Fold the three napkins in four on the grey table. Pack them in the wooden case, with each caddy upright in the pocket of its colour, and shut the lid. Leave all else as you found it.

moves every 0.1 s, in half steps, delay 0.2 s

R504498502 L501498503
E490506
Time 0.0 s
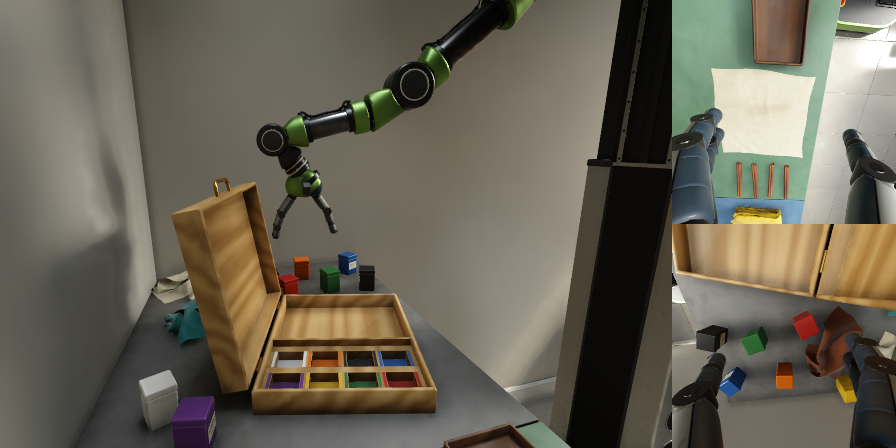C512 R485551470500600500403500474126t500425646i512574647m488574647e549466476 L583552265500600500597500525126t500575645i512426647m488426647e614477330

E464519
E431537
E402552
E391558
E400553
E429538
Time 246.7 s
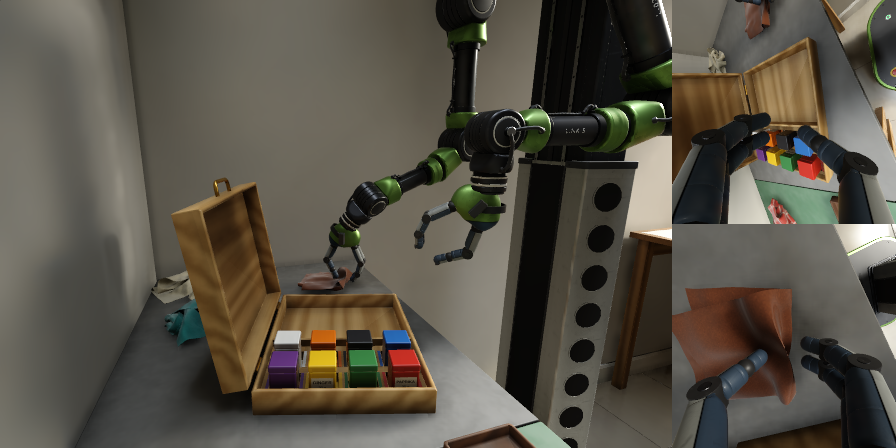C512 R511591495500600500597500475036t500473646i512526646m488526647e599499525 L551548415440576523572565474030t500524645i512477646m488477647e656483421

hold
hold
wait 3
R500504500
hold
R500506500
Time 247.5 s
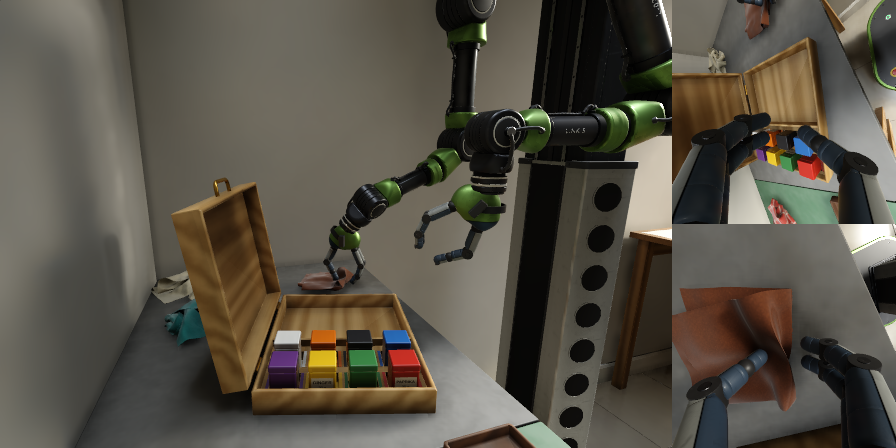C512 R511593495500600500597500475036t500473646i512526646m488526647e598499524 L551548415440576523572565474030t500524645i512477646m488477647e656483421

R500506500
R500506500t500502500i500498501m500498500
R502506499t500504499i500499500
R503506501t500502500i500498500
R503506501t500503499i500498499m500498499
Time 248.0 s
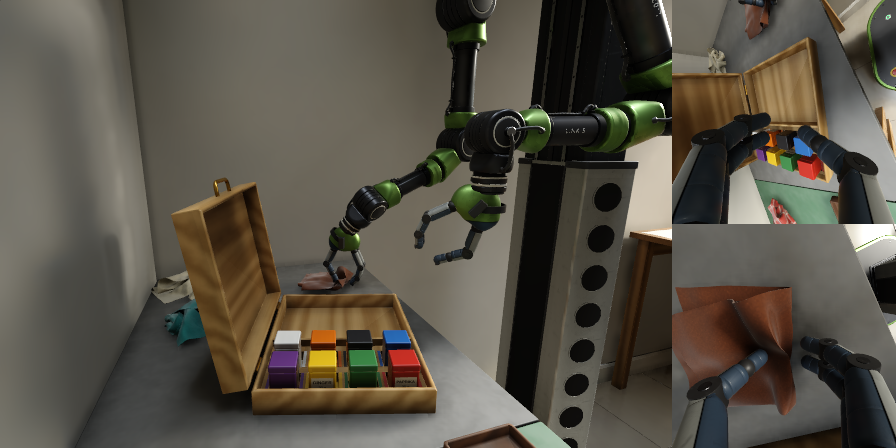C512 R511594495500600500597500475035t500474646i512526647m488525647e597499524 L551548415440576523572565474030t500524645i512477646m488477647e656483421

R503506501t500502500i500497500m500498500
Rt500503500i500498500
Rt500501501
Rt500502500i500499500m500499500
Ri500498500m500497500
Ri500499500m500498500
Rt500505499i500497499m500496499
Rt500500501i500500501m500499500
Rt500503500i500497500m500497500
Rt500505499i500495499m500495499
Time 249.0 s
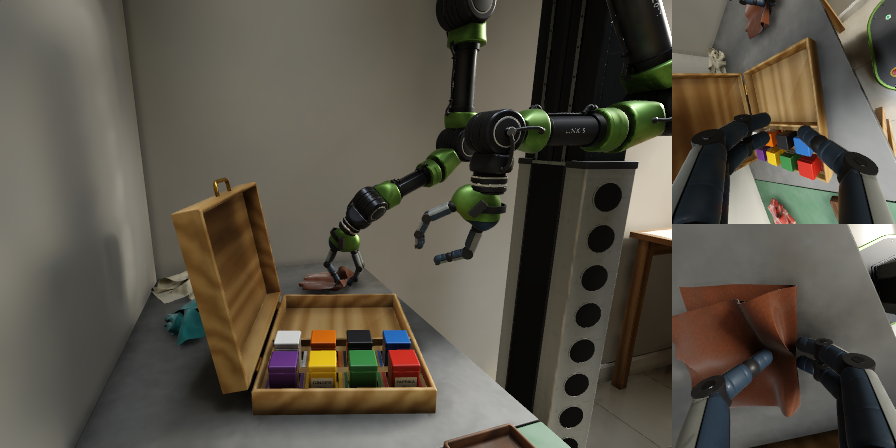C512 R511594495499600500597501475025t500479645i512521646m488520646e597499524 L551548415440576523572565474030t500524645i512477646m488477647e656483421

Rt500507498i500493498m500494498
Rm500494498
Rt500505499i500496499m500496499
Ri500497500m500497500
R503504501i500497500
Rt500502500i500497500m500498500
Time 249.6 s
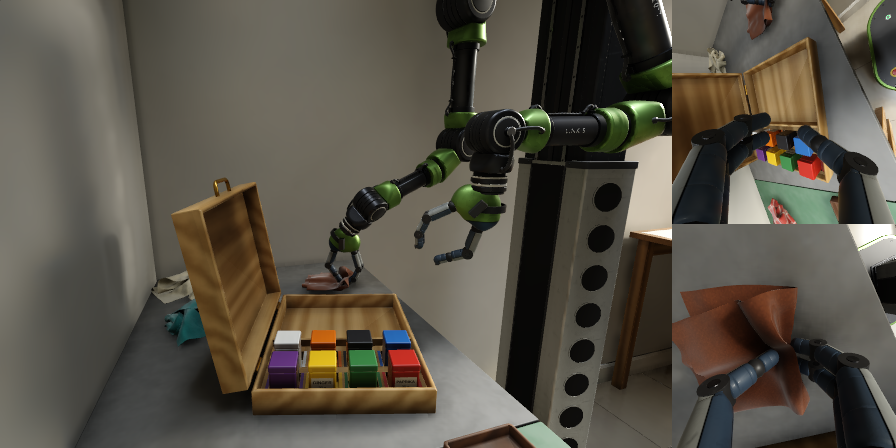C512 R511595495500600500597500475011t500486643i512515645m488513645e597499524 L551548415440576523572565474030t500524645i512477646m488477647e656483421

Rt500502500m500497500
Rm500498500
Rt500502500i500497500m500498500
Rt500502500m500498500
Rt500502500i500497500
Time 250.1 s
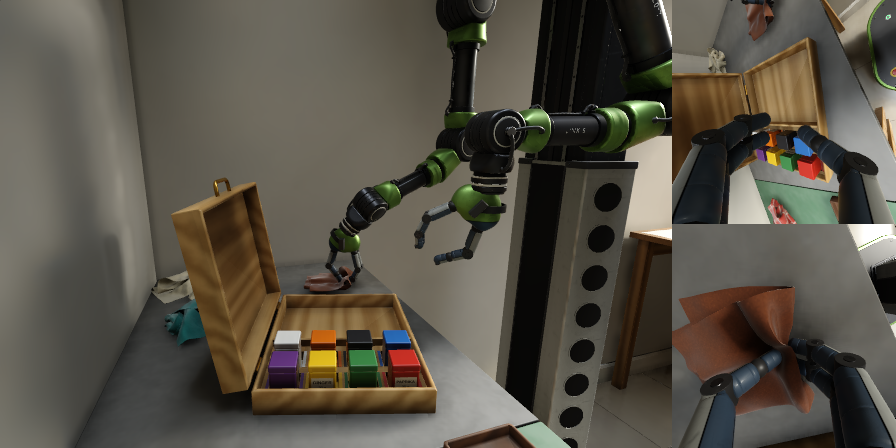C512 R511595495500600500597500475005t500489643i512512645m488511645e597499524 L551548415439576523572565474030t500524645i512477646m488477647e656483421

R502504499t500502500m500497500
Rt500503500i500497499m500497499
hold
Ri500497499
R503504501m500497499
Rt500502499
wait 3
Rt500502500
hold
hold
R500496500
R499490503i500497499
R496478501
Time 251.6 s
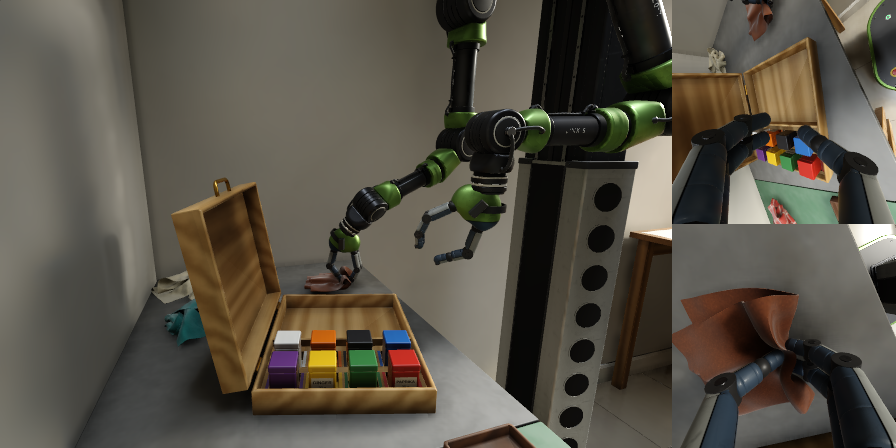C512 R511595495500600500597500475000t500492643i512510645m488508645e597499524 L551548415439576523572565474030t500524645i512477646m488477647e656483421

R492466503t500503499i500497499
R492458503
R490456501
R490456501m500497499
R490456501
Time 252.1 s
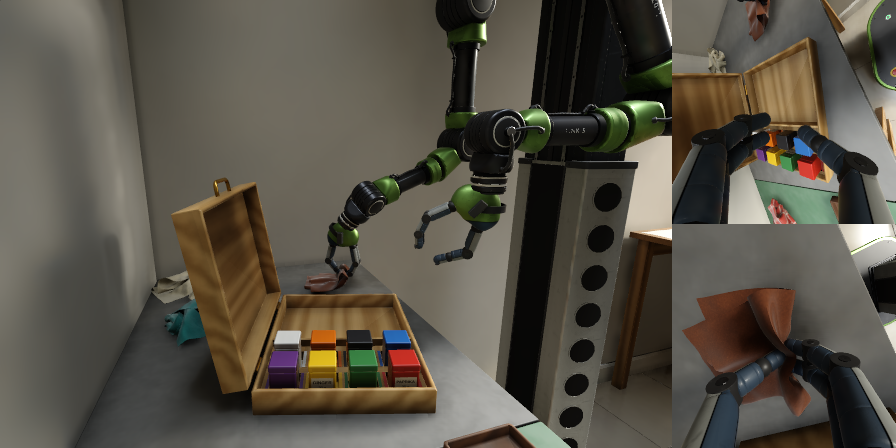C512 R510590496500600500597500475000t500493643i512508645m488508645e598499524 L551548415440576523572565474030t500524645i512477646m488477647e656483421

R490456501
R490454501
R489454500
R487454500
R487456500
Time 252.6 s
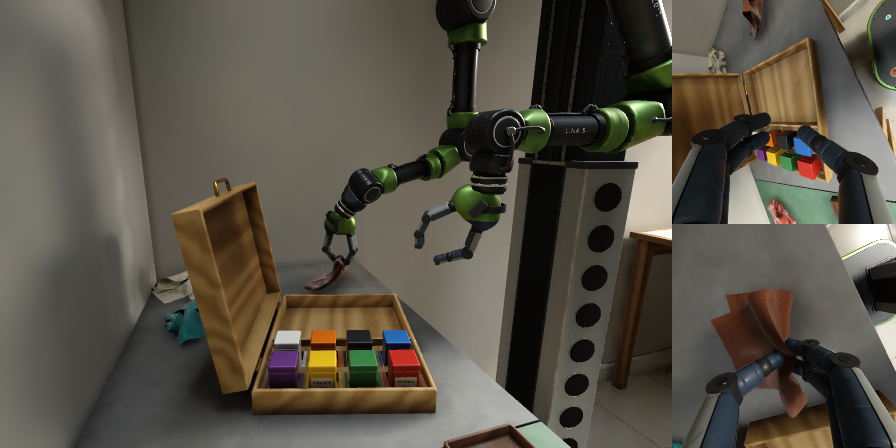C512 R507581496500600500597500475000t500493643i512508645m488507645e600499525 L551548415440576523572565474030t500524645i512477646m488477647e656483421

R487456500
R487456500
R487456500
R487456500
R487454498
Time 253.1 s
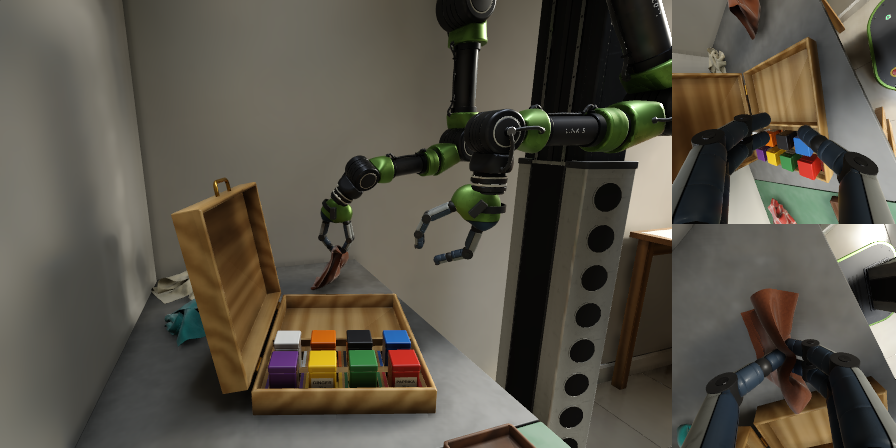C512 R505572496500600500597500475000t500493643i512508645m488507645e600499525 L551548415440576523572565474030t500524645i512477646m488477647e656483421

R487456498
R487456498
R489462498
R491470499
R493480498
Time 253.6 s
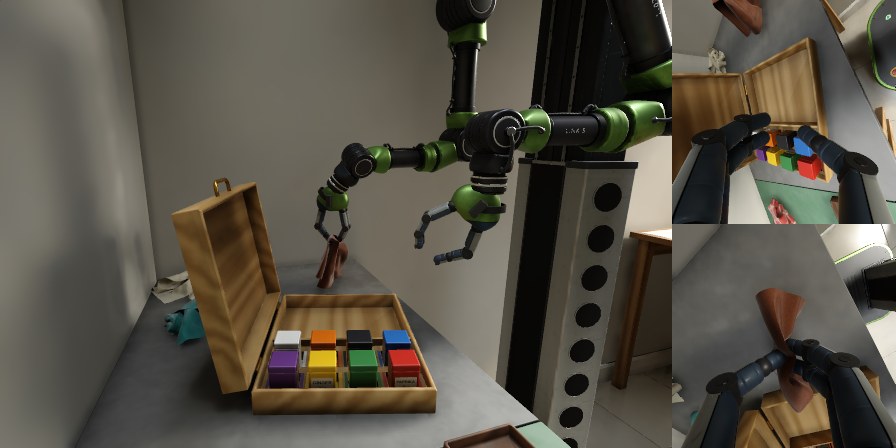C512 R502564496500600500597500475000t500493643i512508645m488507645e599499524 L551548415440576523572565474030t500524645i512477646m488477647e656483421

hold
hold
hold
hold
hold
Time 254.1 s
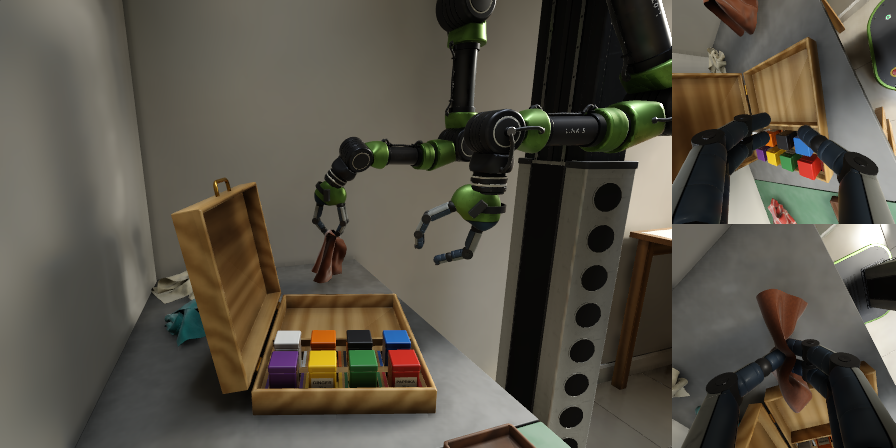C512 R501561496500600500597500475000t500493643i512508645m488507645e598499524 L551548415440576523572565474030t500524645i512477646m488477647e656483421

hold
hold
hold
hold
hold
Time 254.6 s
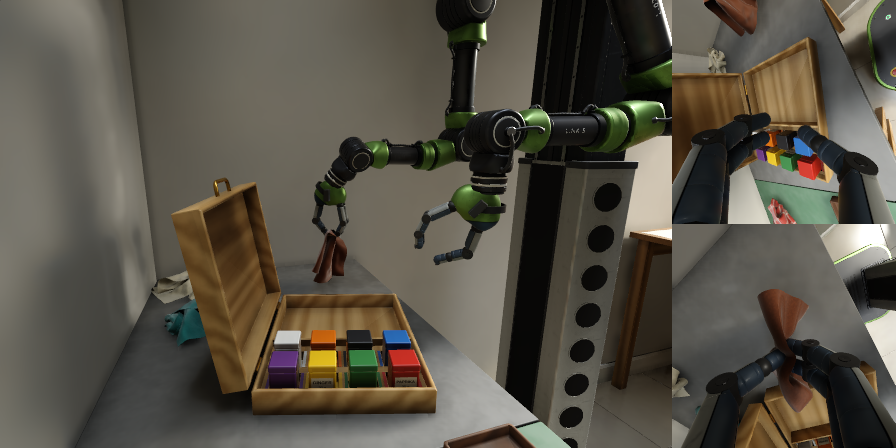C512 R501561496500600500597500475000t500493643i512508645m488507645e598499524 L551548415440576523572565474030t500524645i512477646m488477647e656483421

hold
hold
hold
R501500496500506500500
R499498490500514500500
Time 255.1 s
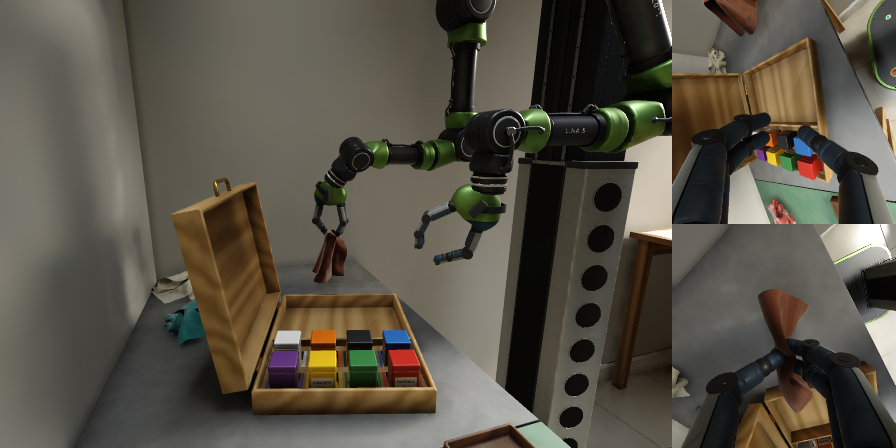C512 R501561496500600500597500475000t500493643i512508645m488507645e598499524 L551548415440576523572565474030t500524645i512477646m488477647e656483421

R496498482500524500500
R496498476500534500500
R494498472500540500500
R495498468500544500500
R495498468502544499500
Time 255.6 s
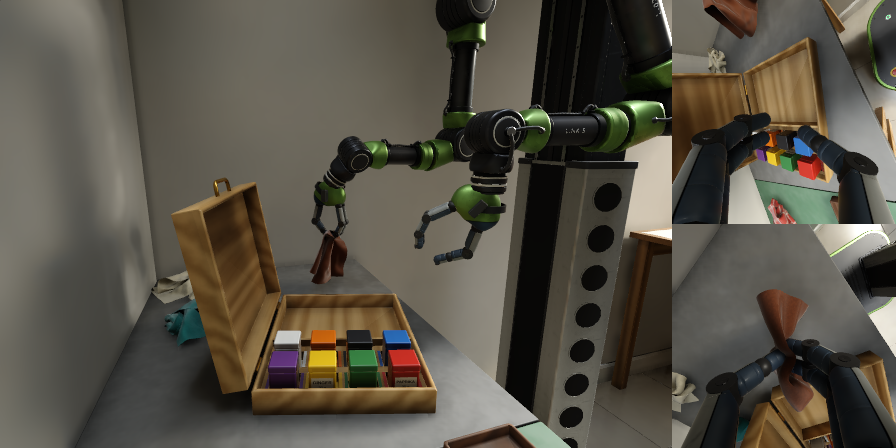C512 R500561493500600500593500463000t500493643i512508645m488507645e595499523 L551548415440576523572565474030t500524645i512477646m488477647e656483421

R495498468502544499500
R493498469500544500500
R493498469500544500500
R493498469500544500500
R495498468499544498500
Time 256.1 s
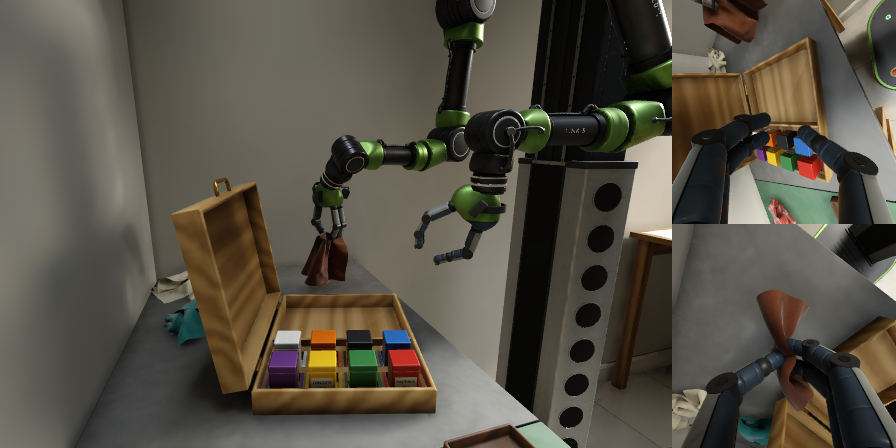C512 R499561487500600500578500437000t500493643i512508645m488507645e588499519 L551548415440576523572565474030t500524645i512477646m488477647e656483421

R495498468500544500500
R495498468500544500500
R495498468500544500500
R494498470500544500500
R496498470499544498500
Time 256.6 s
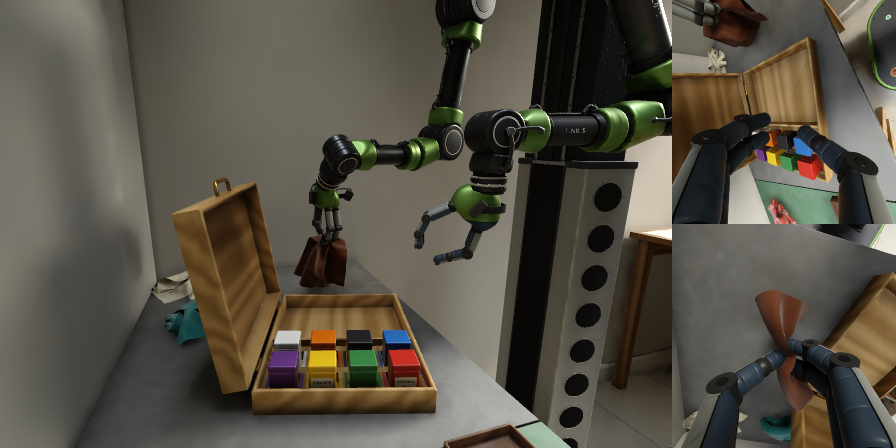C512 R498561480500600500556500417000t500493643i512508645m488507645e580497513 L551548415440576523572565474030t500524645i512477646m488477647e656483421

R494498470499544498500
R493498469499544498500
R495498468500544500500
R495496468500544500500
R496496470500542500500
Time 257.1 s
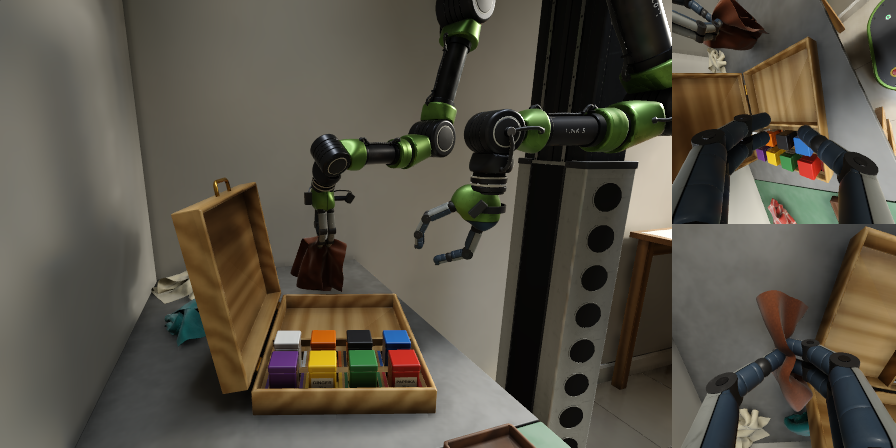C512 R496561475501600499532499405000t500493643i512508645m488507645e572495507 L551548415440576523572565474030t500524645i512477646m488477647e656483421

R495498474502536499500
R497498480502530499500
hold
R501498496500510500500
R502498499
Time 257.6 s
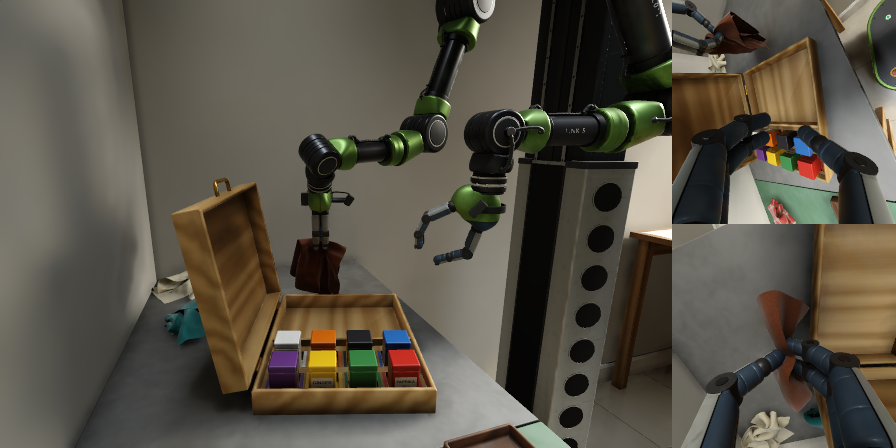C512 R495561469500600500504500400000t500493643i512508645m488507645e565492501 L550548415440576523572565474030t500524645i512477646m488477647e656483421

hold
hold
hold
hold
hold
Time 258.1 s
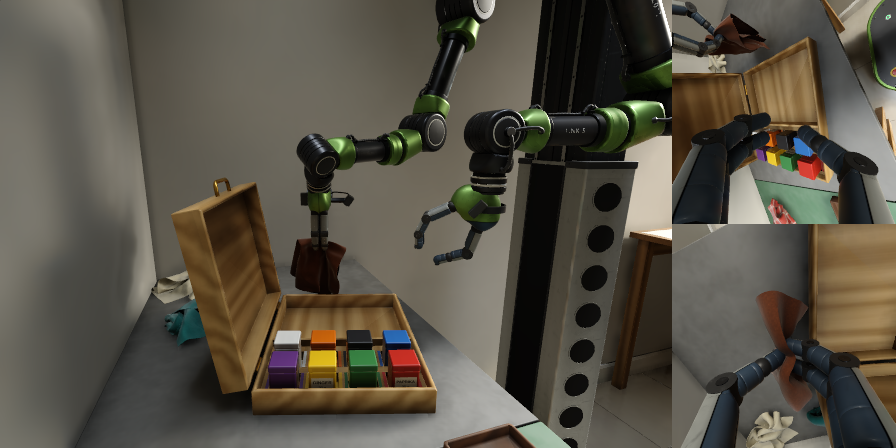C512 R495560468501600500502500400000t500493643i512508645m488507645e564491501 L551548415440576523572565474030t500524645i512477646m488477647e656483421

hold
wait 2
R511496502498494501500 L493498498500502500500
R522492503498486501500 L485496493497504499500
R537488504500476500500 L469496485497508499500
R546484503500466500500 L461494480497510497500
